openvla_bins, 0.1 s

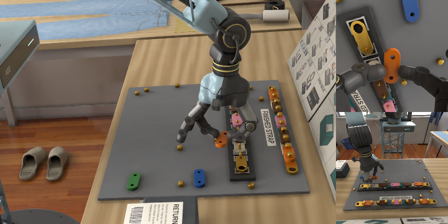R 134 61 1324, 2 87 49, -94 -16 32, 18, tips 0 -22 158, 30 98 175, 0 19 161, -30 98 175. Camera 1512, -9 -88 -47

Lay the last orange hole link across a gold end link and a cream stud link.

134 129 125 127 115 121 5 128 128 128 128 126 129 128 128 128 128 128 128
